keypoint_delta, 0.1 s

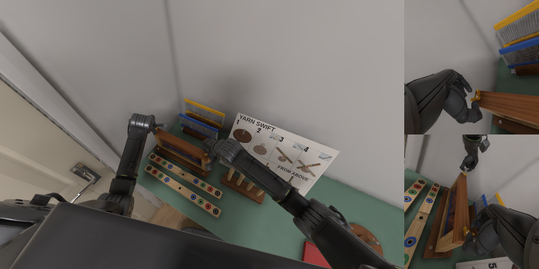R 22 605 332, -3 100 6, -54 -7 84, 6, tips 14 25 89, 16 51 90, 5 37 62, -9 34 55, -18 33 50. L -236 606 475, -1 100 6, 24 6 -97, 12, tips 14 -21 91, 14 -55 92, 5 -36 62, -9 -34 55, -18 -33 50. Base. Head 12 54. Camera 784, 0 81 59, 100 0 0

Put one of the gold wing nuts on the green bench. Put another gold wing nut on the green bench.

R496500508509500489500502494t500499502i499504502m500500501r500500500l501500500 L499500510500499497500502481t500492497i501506497m500500500r500500500l500500500 B500500500
